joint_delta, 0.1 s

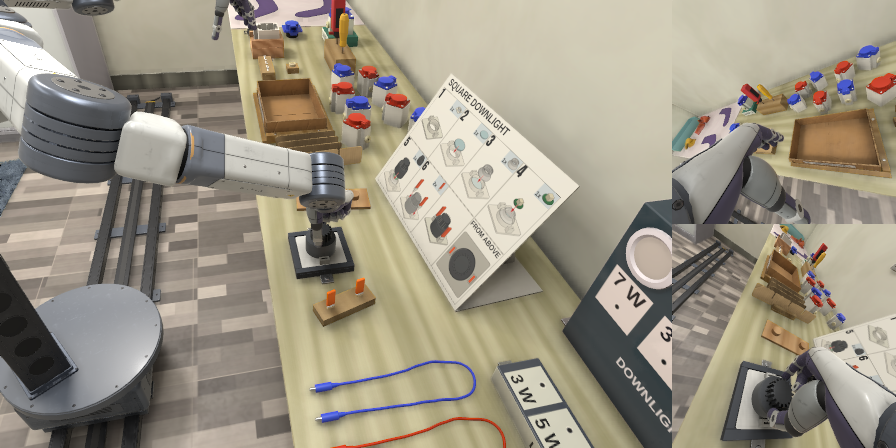R joints 66 97 -94 79 140 -48 -79, 388 -611 871, 0 0 -100, 82 58 0, 28, tips 15 17 124, 15 77 125, 7 43 74, -10 41 66, -22 39 59. L joints 75 2 -60 81 34 -99 60, 621 -67 1056, 0 0 -100, -100 0 0, 96, tips 15 12 123, 21 -106 124, 4 -106 125, -13 -107 122, -28 -104 102. Torso joints 698. Base. Camera -83 -1058 1468, 56 49 -67, 68 -73 4

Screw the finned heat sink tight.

R513431511383506309295493t500505500i500495500m500500500r500500499l500500500 L500500500501500500500500
